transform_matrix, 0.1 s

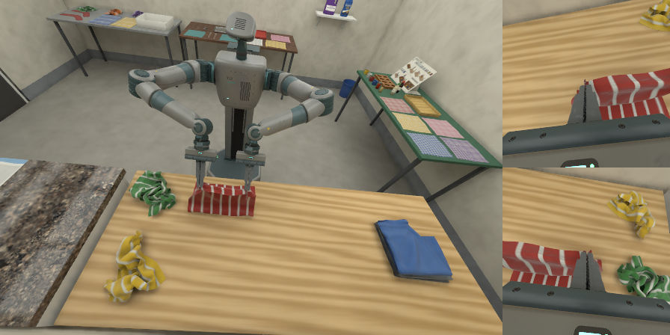R 763 -104 1020, 55 0 -84, 0 -100 0, 3. L 752 114 1018, 54 1 -84, 0 -100 -1, 2. Base. Camera 1231 85 1752, -63 4 -77, -6 99 11
right matrix: 0.838 -0.001 0.546 0.763 0.000 -1.000 -0.001 -0.104 0.546 0.001 -0.838 1.020; gripper: 0.003
left matrix: 0.840 0.004 0.542 0.752 0.000 -1.000 0.008 0.114 0.542 -0.007 -0.840 1.018; gripper: 0.002
base: 0.000 0.000 0.000

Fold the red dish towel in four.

right matrix: 0.829 -0.001 0.559 0.798 0.001 -1.000 -0.002 -0.105 0.559 0.002 -0.829 1.034; gripper: 0.000
left matrix: 0.831 -0.003 0.556 0.786 -0.006 -1.000 0.003 0.114 0.556 -0.006 -0.831 1.032; gripper: 0.000
